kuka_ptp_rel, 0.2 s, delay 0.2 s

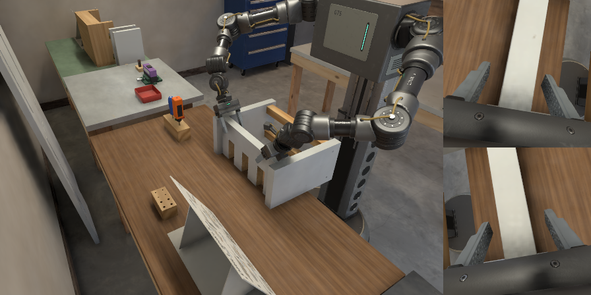R joints 72 42 -103 89 -39 13 46, 519 -193 178, 0 59 -81, 100 -1 0, 74. L joints 60 26 -80 84 -55 -2 46, 524 51 177, -1 -58 -81, -100 2 0, 74. Torso joints 893. Base. Camera 1182 798 937, -42 -69 -59, -85 52 -1

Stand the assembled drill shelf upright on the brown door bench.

R: PTP_REL {A1 0.02, A2 -0.14, A3 0.02, A4 -0.13, A5 -0.03, A6 0.03, A7 0.04}
L: PTP_REL {A1 -0.07, A2 -0.12, A3 -0.03, A4 -0.12, A5 0.07, A6 -0.05, A7 -0.05}
